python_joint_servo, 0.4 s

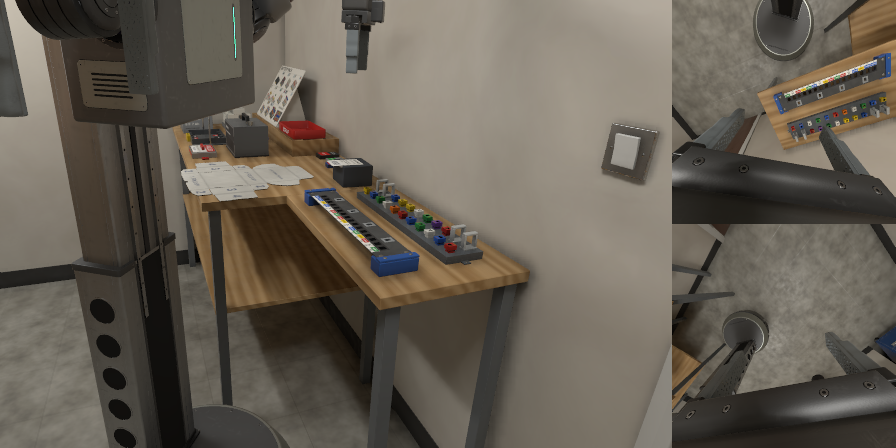R joints 4 131 -8 114 -68 36 116, 328 -560 447, 0 0 -100, 0 -100 0, 110. L joints 133 18 -101 127 -66 34 -156, 375 104 434, 0 0 -100, -3 100 0, 104. Torso joints 916. Base. Camera 558 -823 479, -21 91 -37, 97 24 3
right.servo_j([0.077, 2.292, -0.147, 1.991, -1.192, 0.629, 2.030])
right.gripper.move(0.110)
left.servo_j([2.322, 0.308, -1.767, 2.215, -1.146, 0.591, -2.721])
left.gripper.move(0.104)
torso.move(0.916)
base.move(0.000, 0.000, 0.000)

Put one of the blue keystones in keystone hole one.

right.servo_j([0.077, 2.293, -0.146, 1.991, -1.192, 0.629, 2.031])
left.servo_j([2.202, 0.330, -1.843, 2.219, -1.158, 0.441, -2.538])
left.gripper.move(0.036)
